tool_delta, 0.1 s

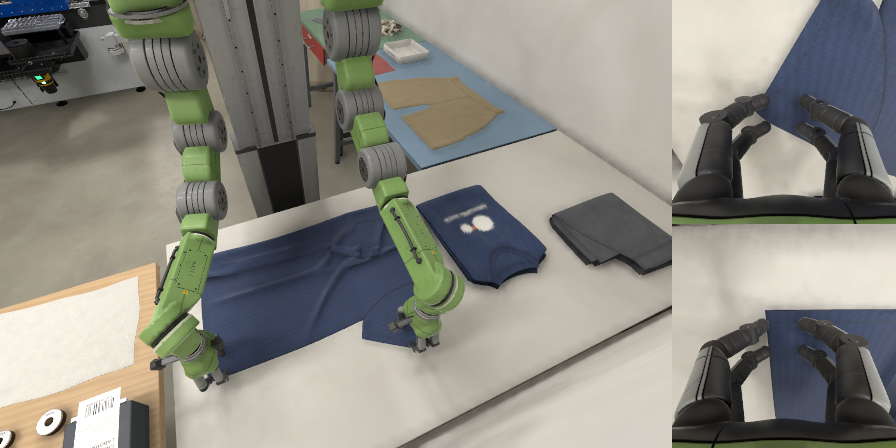R -300 786 193, 0 100 0, -36 0 93, 31, tips 18 -24 147, 18 24 147, -18 24 147, -18 -24 146. L 193 786 273, 0 100 0, -36 0 93, 31, tips 18 23 146, 18 -24 146, -18 -24 146, -18 23 146. Base. Camera 817, -1 78 63, 100 1 0

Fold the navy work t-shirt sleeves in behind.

R500500506500500500499t500500500i500500500m500500500r500500500 L499500505500500500501t500500500i500500500m500500500r500501500 B500500500
